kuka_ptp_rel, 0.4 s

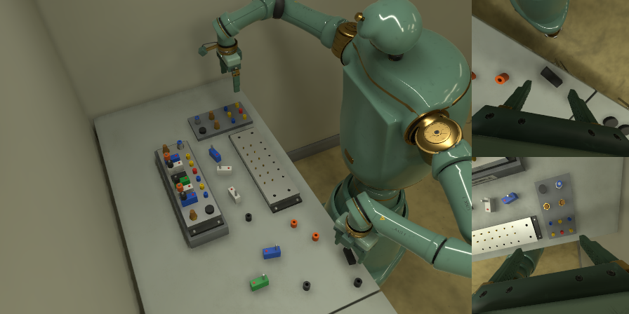R joints 106 67 -85 106 139 -124 76, 463 -361 1032, 0 0 -100, 11 -99 0, 110. L joints 70 80 -85 141 96 -95 116, 303 306 858, 0 0 -100, -41 91 0, 72. Torso joints 291. Camera 722 759 1920, -15 -64 -75, -96 28 -5

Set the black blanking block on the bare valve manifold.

L: PTP_REL {A1 -1.45, A2 -0.01, A3 -0.04, A4 0.73, A5 -1.20, A6 0.17, A7 -15.35}
